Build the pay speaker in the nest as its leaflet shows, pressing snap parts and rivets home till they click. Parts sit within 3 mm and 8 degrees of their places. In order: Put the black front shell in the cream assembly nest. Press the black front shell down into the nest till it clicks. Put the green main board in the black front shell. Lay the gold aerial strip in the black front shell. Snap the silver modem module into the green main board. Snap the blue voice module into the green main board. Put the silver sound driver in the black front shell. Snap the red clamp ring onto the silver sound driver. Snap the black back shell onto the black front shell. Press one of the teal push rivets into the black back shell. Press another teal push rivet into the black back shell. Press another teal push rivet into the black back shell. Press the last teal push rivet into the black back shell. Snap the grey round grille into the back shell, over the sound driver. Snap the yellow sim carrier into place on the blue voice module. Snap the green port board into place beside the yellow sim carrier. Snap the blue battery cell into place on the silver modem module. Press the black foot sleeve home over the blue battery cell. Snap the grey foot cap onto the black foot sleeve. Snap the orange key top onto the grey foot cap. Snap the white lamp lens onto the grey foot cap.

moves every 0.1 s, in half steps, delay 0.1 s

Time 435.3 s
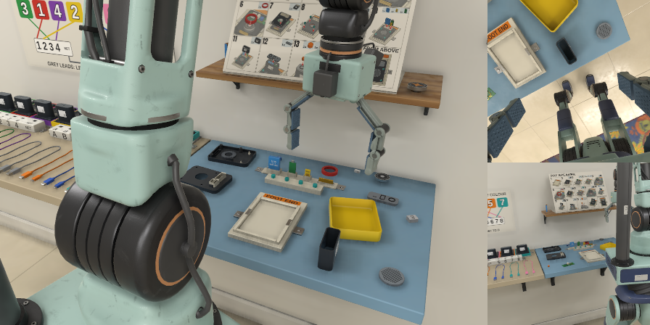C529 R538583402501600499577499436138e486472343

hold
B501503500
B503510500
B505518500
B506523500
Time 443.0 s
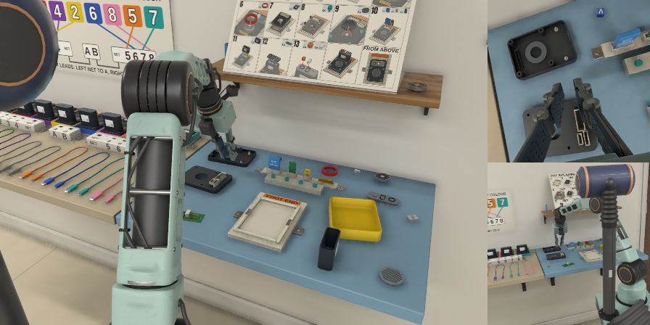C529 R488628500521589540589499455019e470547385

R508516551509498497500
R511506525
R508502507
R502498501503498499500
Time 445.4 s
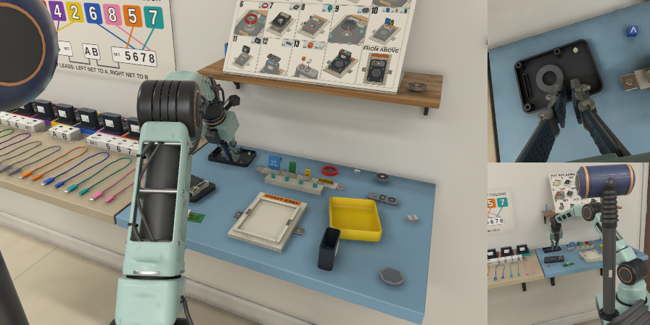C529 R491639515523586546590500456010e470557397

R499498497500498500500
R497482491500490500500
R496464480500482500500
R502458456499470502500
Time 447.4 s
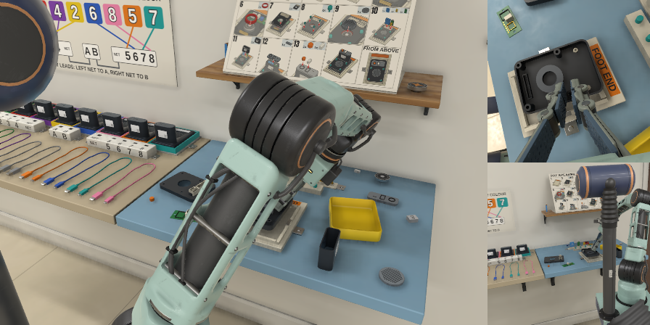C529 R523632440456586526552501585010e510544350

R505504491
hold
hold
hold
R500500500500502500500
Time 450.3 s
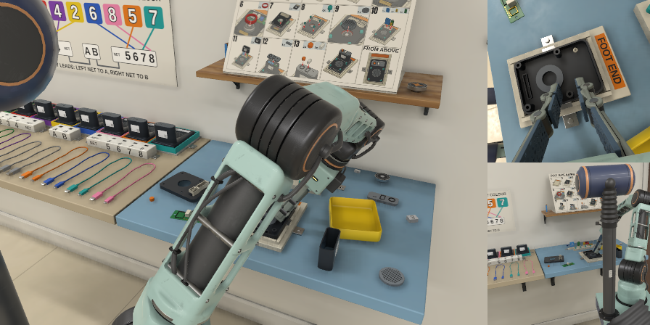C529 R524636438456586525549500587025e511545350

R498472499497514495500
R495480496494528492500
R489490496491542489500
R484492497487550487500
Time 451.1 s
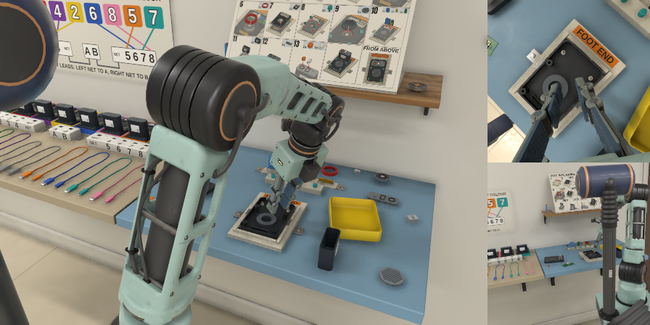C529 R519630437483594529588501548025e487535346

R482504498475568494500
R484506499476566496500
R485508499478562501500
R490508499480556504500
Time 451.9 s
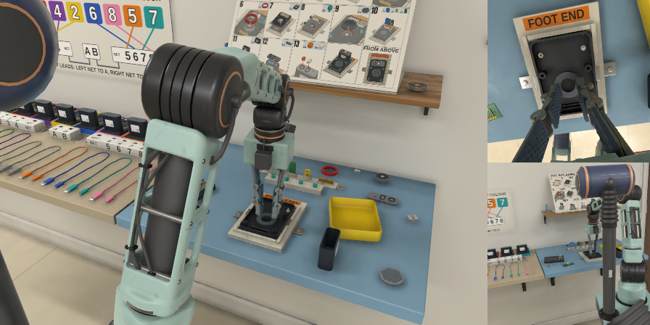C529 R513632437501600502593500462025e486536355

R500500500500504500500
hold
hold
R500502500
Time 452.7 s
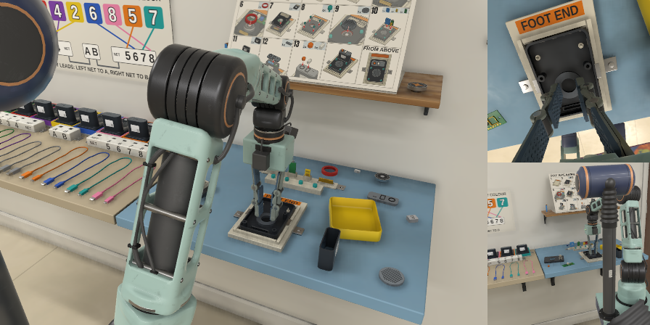C529 R513634437500600500590500456025e487537356

R500508500
R500510500
R500510500
R500508500
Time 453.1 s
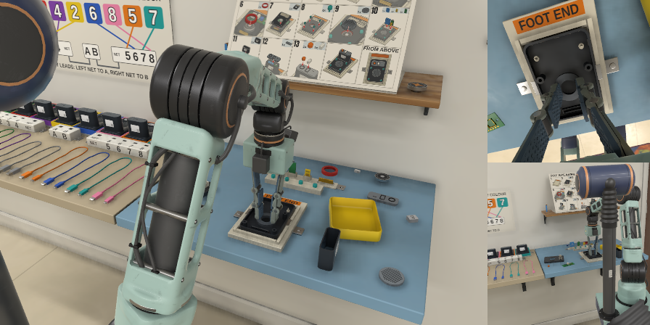C529 R513635437500600500590500456025e487537357

R500512500
R500516500
R500520500
R500524500
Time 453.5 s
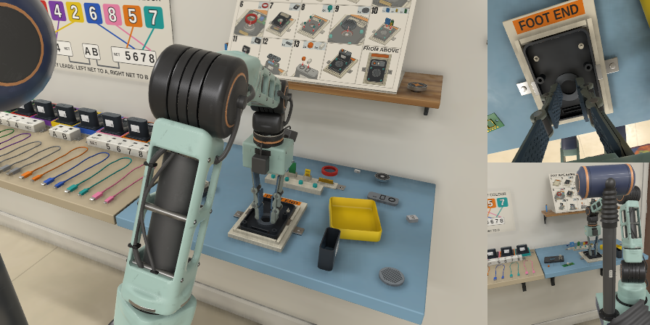C529 R513635437501600501590500456025e487537357

R500526500
R501502503
R500502500
hold
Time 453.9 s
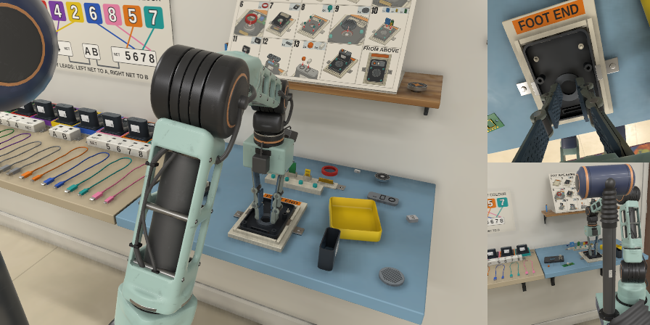C529 R513635437500600500590500456025e487537357

hold
hold
hold
R489488501499498502493
R475476504499496502500
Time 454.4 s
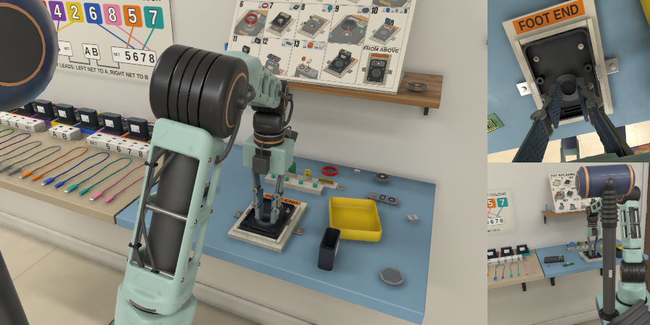C529 R513635437500600500590500457025e487537357

R454478512500494500500
R431488517500492500500
R413494522500490500500
R402498522500490500500
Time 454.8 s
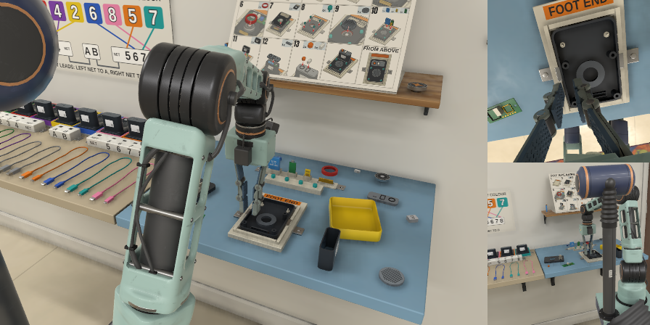C529 R501631440500600500592500461018e484536357

R398504523499490502500
R397506525499490502500
R406506523500490500500
R415508520500490500500
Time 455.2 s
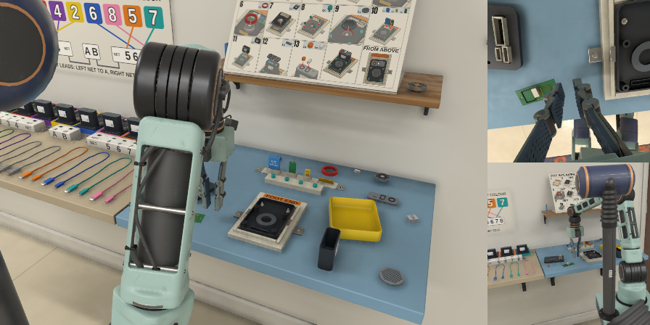C529 R478632445500600500595500469018e481536360

R434512514499492502500
R453514510501494503500
R475508506
hold
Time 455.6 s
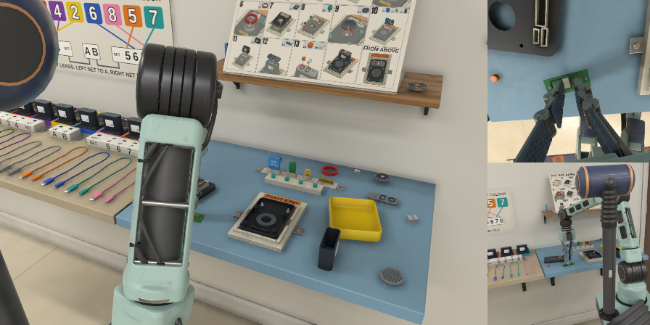C529 R465634448500600500597500474018e479538365

hold
hold
R500508500
R501518498498502499500
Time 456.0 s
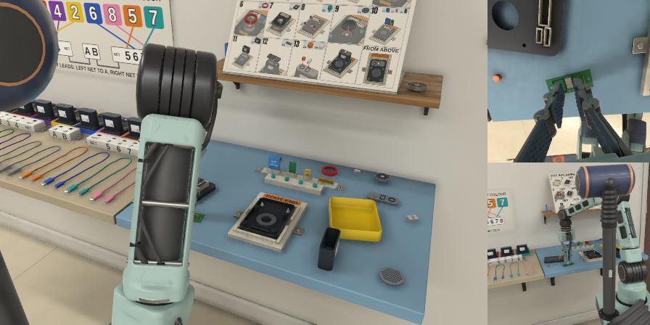C529 R465635448499600500597501474018e479538365

R503520499
R502516501
R500512500
R498510499
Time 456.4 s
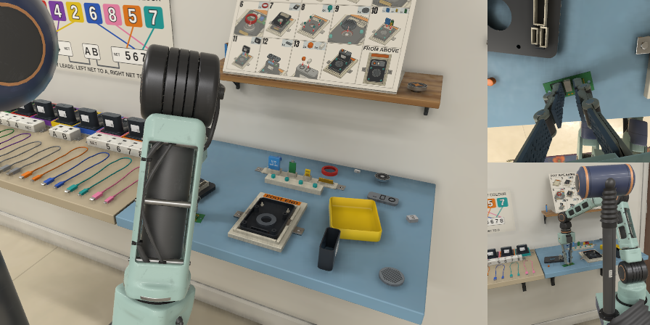C529 R465639448500600499596500473018e480539367

hold
R500502500
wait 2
R500500500501500498482
hold
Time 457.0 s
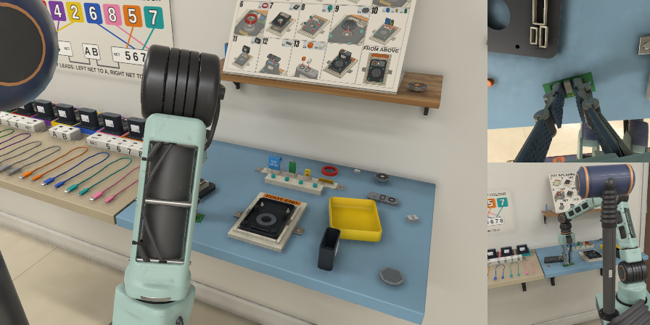C529 R465640448500600499596500473018e480539367

hold
hold
hold
hold
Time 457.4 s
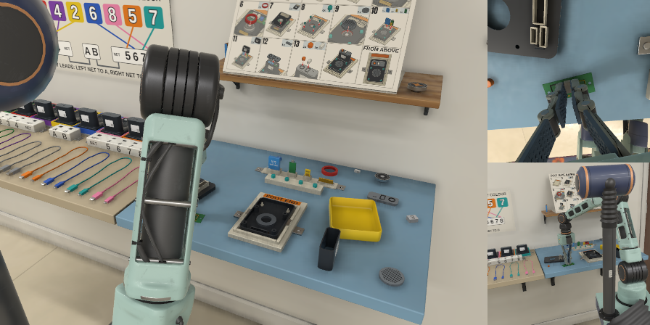C529 R465640448500600500596499473009e480539367

R504488499
R511468499499502502500
R531458502499504502500
R560460503500508500500
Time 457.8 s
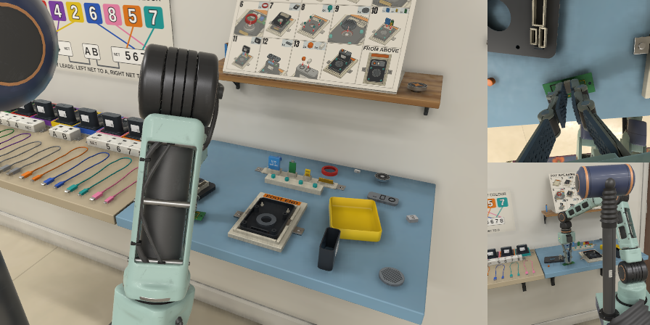C529 R466636448500600500596500473009e479538366

R585470503500510500500
R606482506500510500500
R616492505500510500500
R619500504500510500500
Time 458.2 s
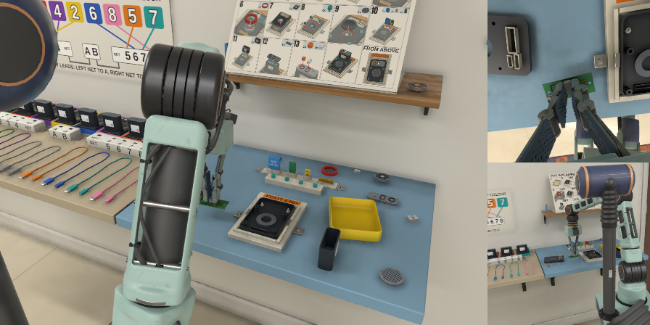C529 R484630449499600500594500466009e483538364

R614502504501510498500e543514510
R606506506501510498500
R589506504501508498500
R569508502501506498500
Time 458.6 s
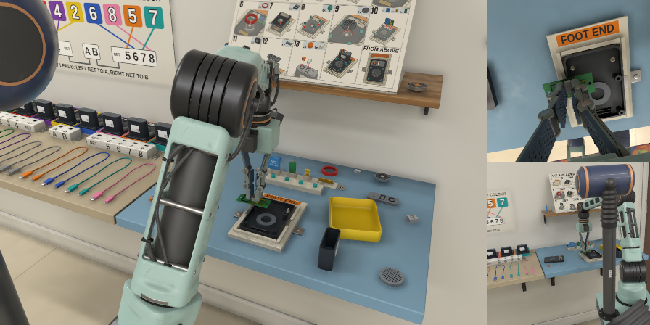C529 R509630450499600500591501459009e492541366

R544508500
R519504500
hold
hold
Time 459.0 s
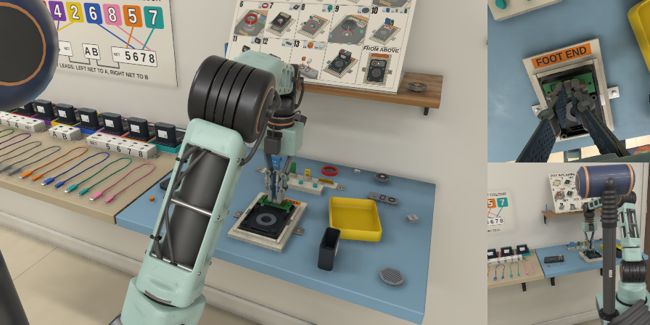C529 R520631450499600500590500457009e496543367

hold
hold
R499502502
R499504502
R500508500
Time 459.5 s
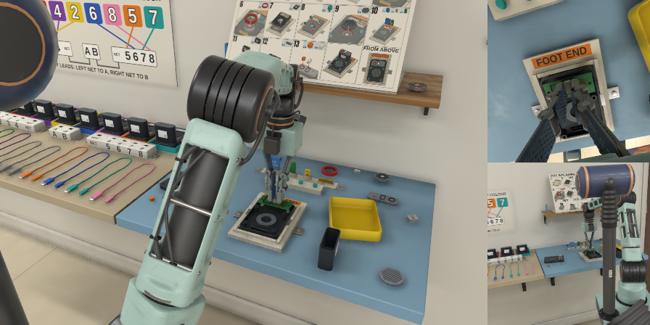C529 R519632450500600500590500457009e496543367

R498508499
R500508500
R500508500
R500510500
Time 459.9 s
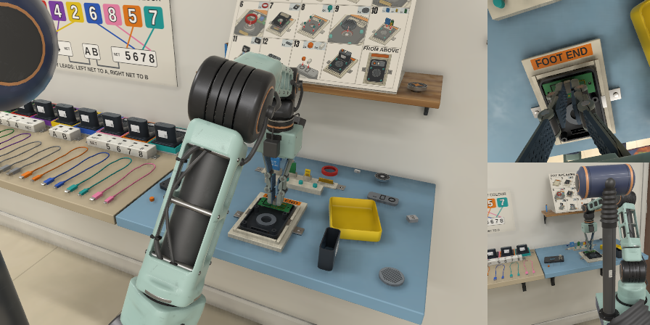C529 R519633450500600500590500457009e496543367

R500510500
R500508500
R500508500
R500508500
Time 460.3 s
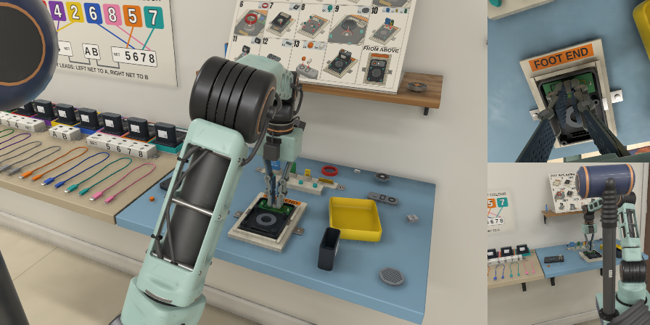C529 R519635450500600500590500457009e496543368

R500510500
R500514500
R500500500
hold
hold
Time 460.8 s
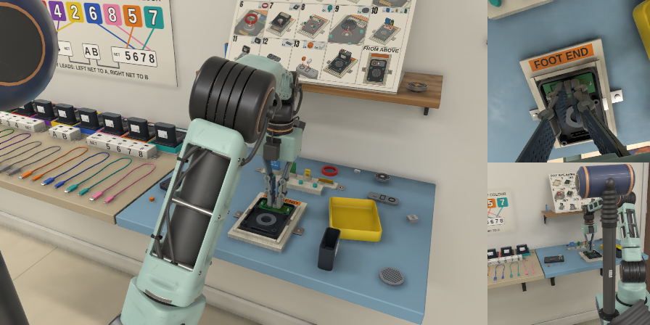C529 R519635450500600500590500457009e496543368

hold
hold
hold
R500502500500500500525
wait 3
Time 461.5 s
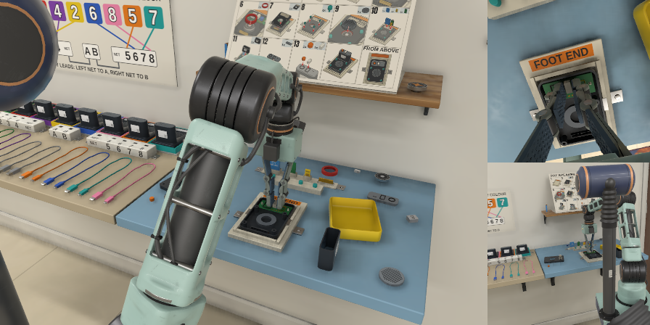C529 R519635450500600500590500457019e496543368

hold
hold
R500498500
R503484503503500499500
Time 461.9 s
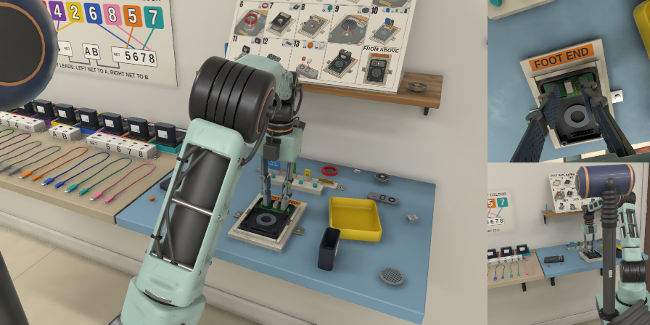C529 R519635450500600500590500457034e496543368

R510466508508500496500
R527460521515500494500
R546468539518500491500
R565480553523500489500
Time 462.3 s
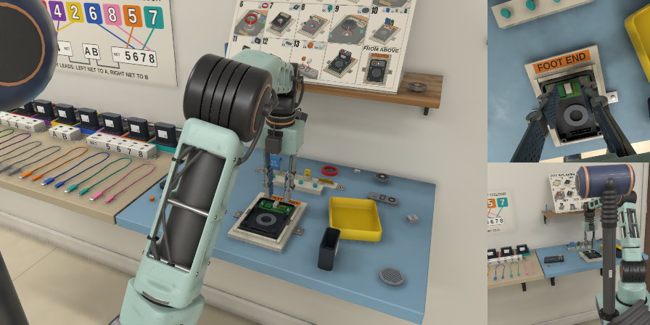C529 R522629452503600506590500457034e495542366

R573490564525500487500
R581498567528500486500
R580506569528500486500
R576512563527500488500
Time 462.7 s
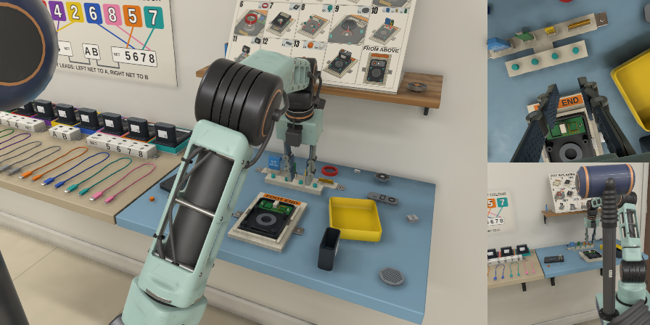C529 R538627465511597523590500457034e499544368

R568518556525500489500
R555520544520502490500
R538520532515500492500
R520514517510500495500
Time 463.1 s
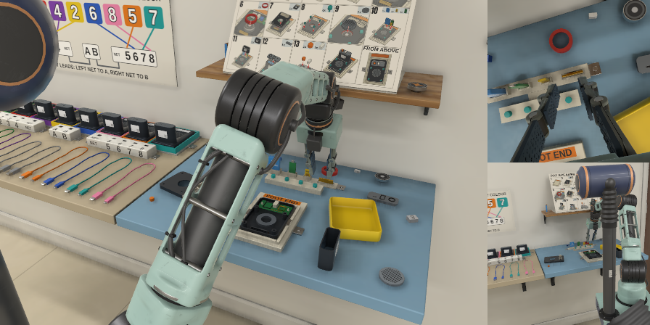C529 R552630477519590539590500457034e504548371

hold
R499500502
hold
hold
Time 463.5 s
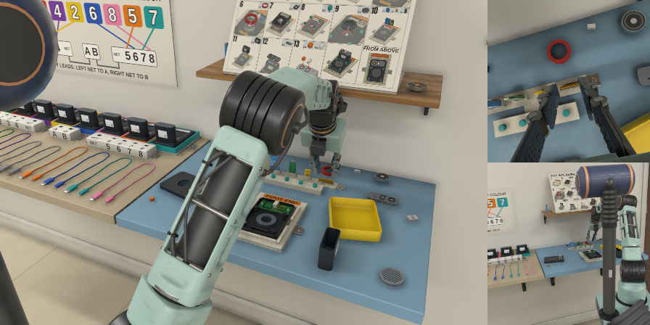C529 R555632479520588543590500457034e505549371

hold
R501504503500500500514
R503508505
R504512506
R506512506
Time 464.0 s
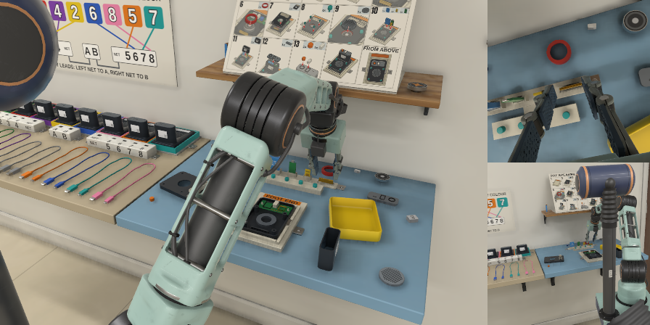C529 R555633480520588542590500457048e506550372

R505516510500502500500
R504522512
R506520508
R503510503
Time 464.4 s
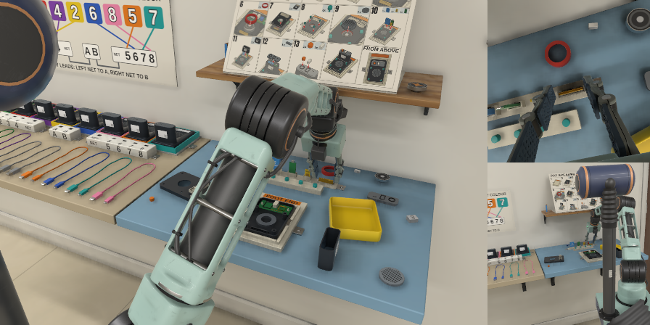C529 R556637482521588542590500456048e507552374

R499502502
hold
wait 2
R500500500500500500476
hold
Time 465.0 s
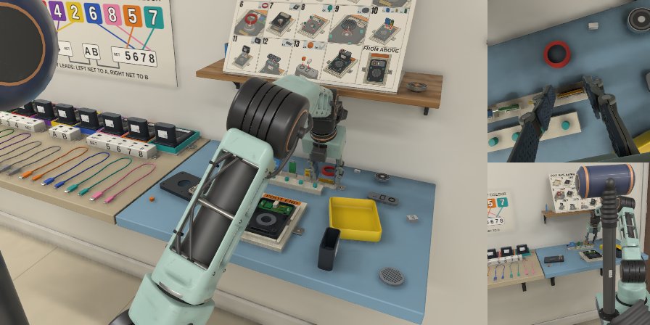C529 R556638482521588542590500456048e508552375

hold
hold
hold
hold
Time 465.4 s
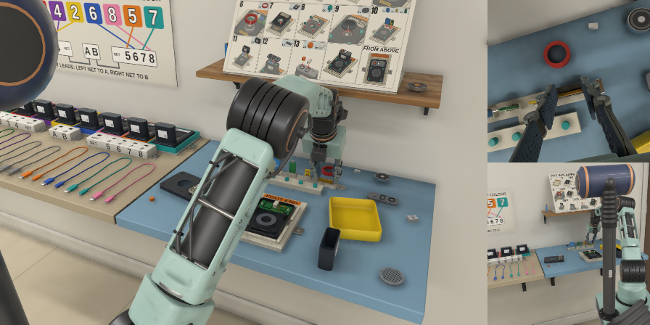C529 R556638482521588542590500456039e508552375

R497490495
R494472487
R475460473
R451458463
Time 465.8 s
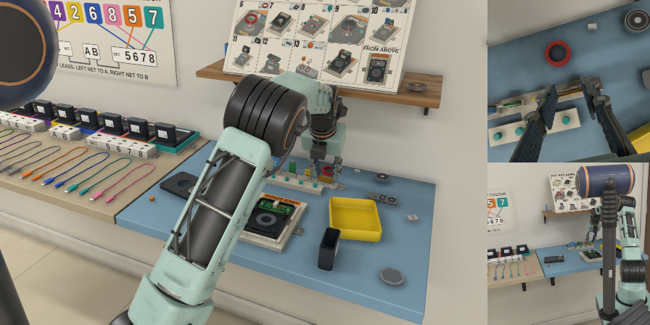C529 R555634480521588542590500456039e507551373

R423470460
R396484463e442458458
R381496471
R380500475
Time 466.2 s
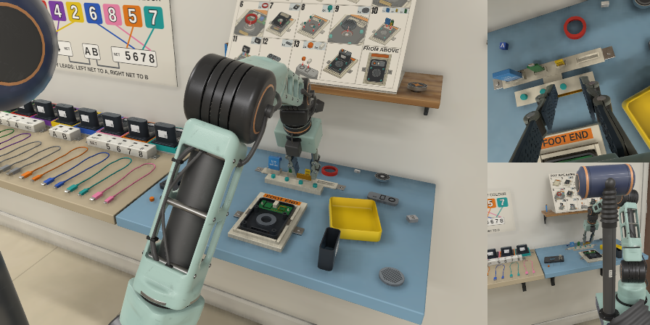C529 R536628473521588543590500456039e495541364

R379502479
R379508477
R385516479499498502500
R398524479
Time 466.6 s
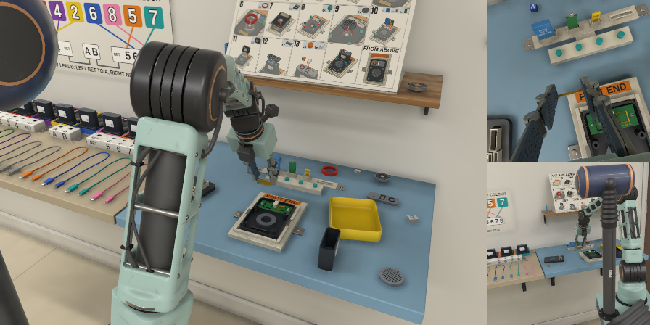C529 R510629468521588543590500456039e482536357

R418532481
R439536486
R463530492
R484514497
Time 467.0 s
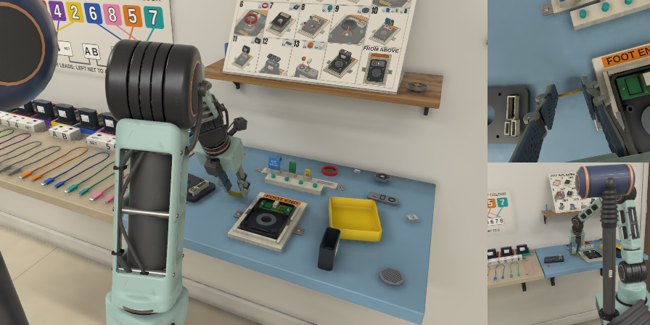C529 R493636464520588543590500457039e475534355

hold
hold
R500502500
R500506500
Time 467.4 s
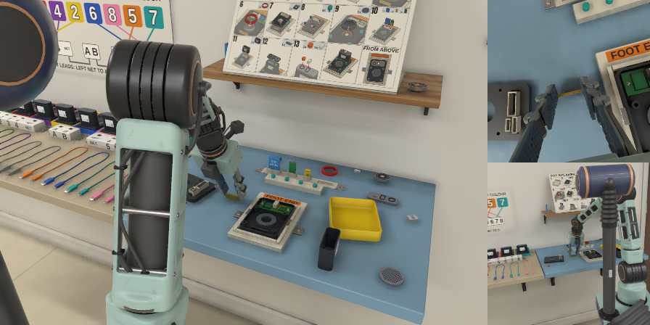C529 R492637464520588543590501457039e475534356

R502508501
R502506501
R500504500
R500506500
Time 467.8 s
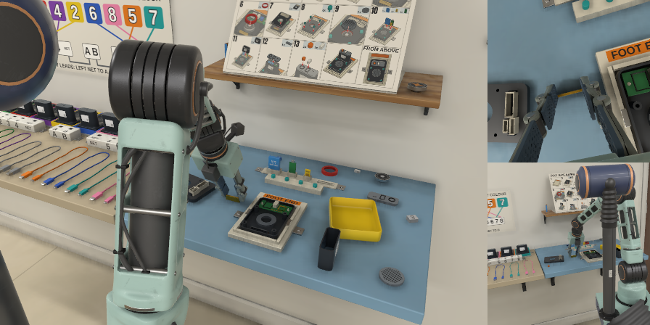C529 R492638464520588543590501457039e476535356

R500500500
hold
hold
hold
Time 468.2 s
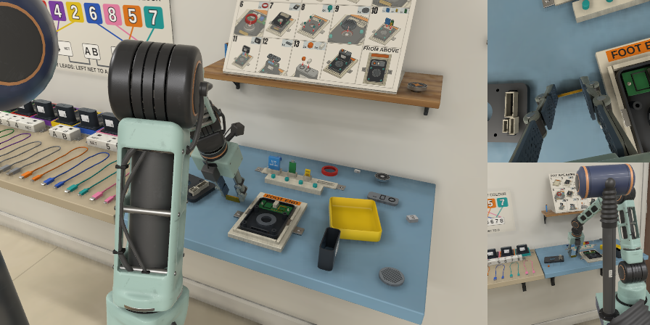C529 R492638464520588543590501457039e476535356

hold
hold
R500500500500500500510
R500500500500500500505
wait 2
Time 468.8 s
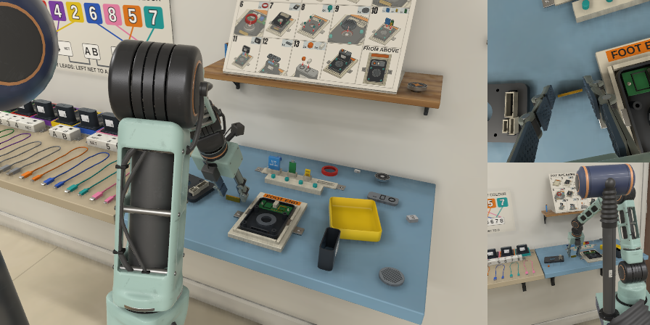C529 R492638464520588543590501457046e476535356

hold
R500492500500496500500
R500482500497488501500
R502480501493474502500
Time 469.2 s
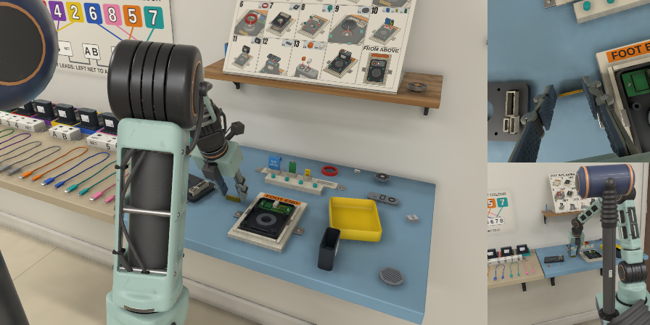C529 R492637464519588543591501459044e476534356

R504490501488462504500
R504496501486452504500
R503496503482444503500
R501496503481436500500
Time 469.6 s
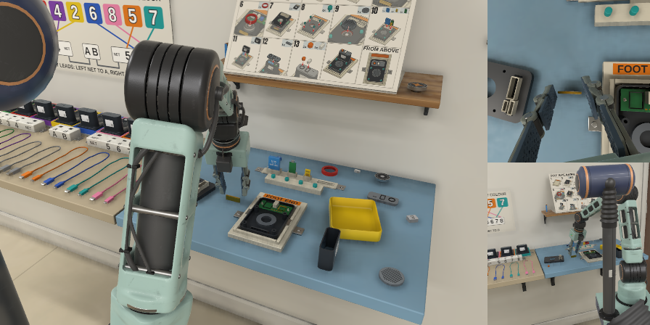C529 R493635464504592538599500489044e480535356

R501496503480432497500
R499496502478428495500
R499498502479428493500
R499500502482432490500
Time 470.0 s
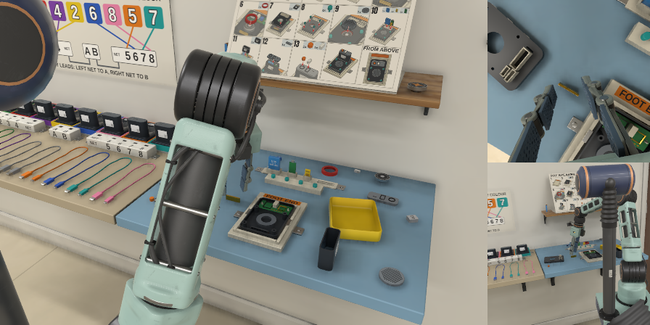C529 R493634464491597521592500539044e492540364

R497500501483434488500
R496502499485440487500
R496502499490446486500
R496500499492454487500e507516523
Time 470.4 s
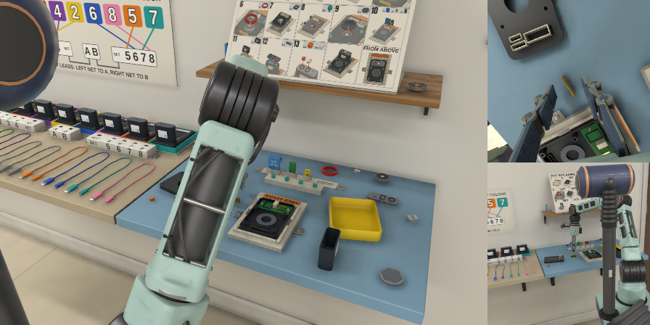C529 R493634464494600505563500578044e497546374

R498502499493462489500
R500502500496476494500
hold
hold
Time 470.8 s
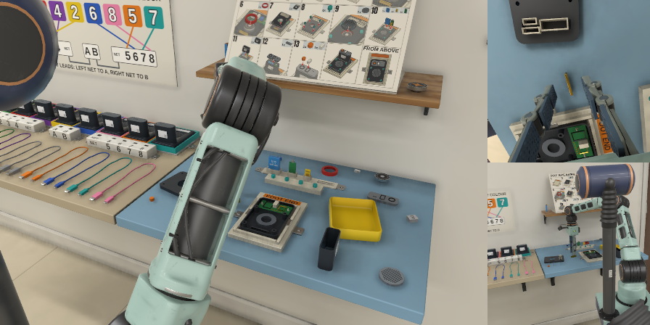C529 R493634464500600500543500590044e498549378

R500502500502500501468
R500506500
R501506498
R500508500501502498500
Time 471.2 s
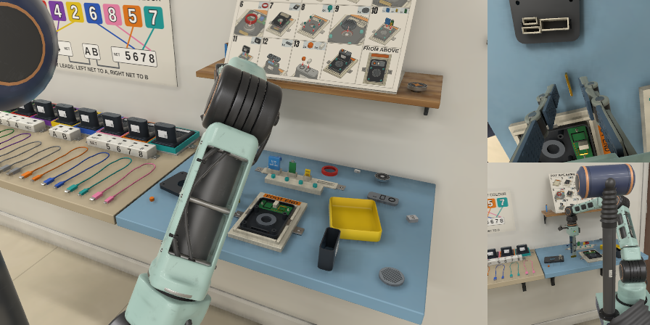C529 R493635464499600500543500590030e498549377

R502506501
R500508500
R501512498
R500514500
